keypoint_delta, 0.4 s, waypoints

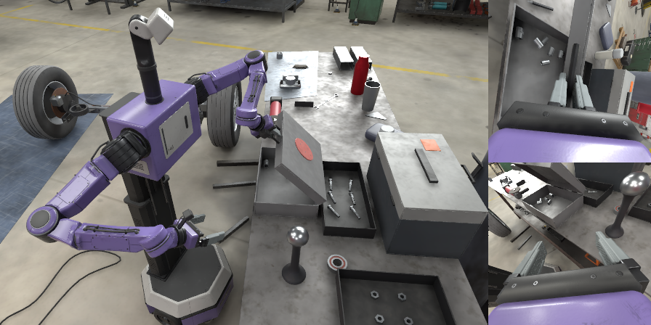R -139 873 745, 66 44 60, 67 1 -74, 94. L 106 817 1196, 57 71 42, 80 -59 -9, 16. Camera 1933, -2 63 78, 100 3 0

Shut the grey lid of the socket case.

R501500500 L427598507500496505508492504
